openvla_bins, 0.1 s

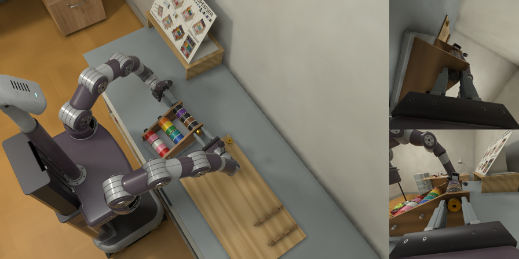R 23 16 1582, -64 -70 32, 77 -60 22, 36. L -104 -124 1644, 64 70 -32, 24 -58 -78, 30. Base. Camera 1548, 2 -43 -90

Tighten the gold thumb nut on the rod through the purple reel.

128 128 128 105 103 139 8 128 128 128 151 152 117 7 128 128 128
